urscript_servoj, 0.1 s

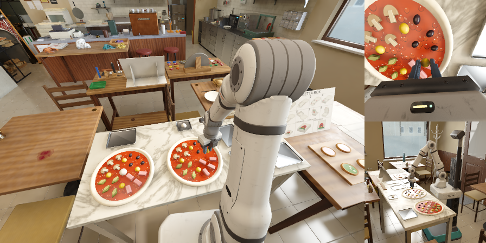R joints 4 17 131 -1 32 -27, 441 -31 921, 0 -1 -100, 40 -92 1, 25. Torso joints 497. Base. Camera 7 143 1535, 74 -7 -67, -9 -100 0
servoj([0.0777, 0.2996, 2.2871, -0.0106, 0.5515, -0.4753])
rq_move(198)
set_torso([0.497])
set_base([0.000, 0.000, 0.0000])

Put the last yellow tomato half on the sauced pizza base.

servoj([0.0774, 0.3090, 2.2896, -0.0113, 0.5399, -0.4745])
rq_move(199)
set_base([0.000, 0.000, -0.0004])
